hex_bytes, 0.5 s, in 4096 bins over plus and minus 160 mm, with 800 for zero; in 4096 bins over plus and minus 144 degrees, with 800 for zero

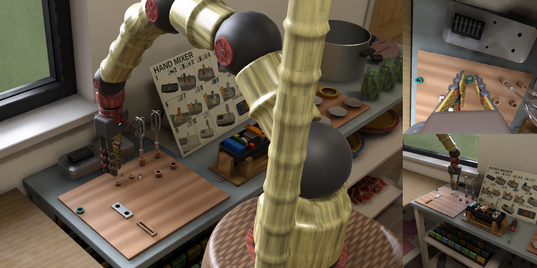R -209 976 1308, -1 100 0, 51 0 86, 20. Base. Camera 1038, 2 55 84, 100 -5 0

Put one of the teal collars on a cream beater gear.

318AAB60F800800800E7E800800800
